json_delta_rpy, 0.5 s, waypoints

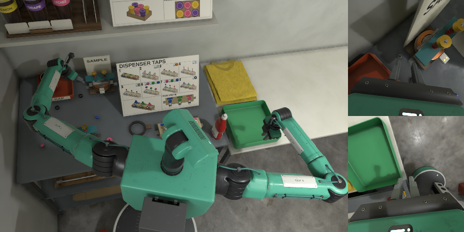R 452 -477 168, -1 0 -100, -95 -30 0, 17. L 673 619 89, 39 -28 -88, -50 -86 6, 28. Base. Camera -324 30 1453, 53 -1 -85, 15 -98 10

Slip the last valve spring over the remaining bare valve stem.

{"right": {"position": {"x": -0.3, "y": -0.1, "z": 0.0}, "rotation": {"roll": 0.1, "pitch": 0.0, "yaw": 0.0}}, "left": {"position": {"x": 37.1, "y": 1.6, "z": -25.5}, "rotation": {"roll": 1.5, "pitch": -2.6, "yaw": -2.9}}}
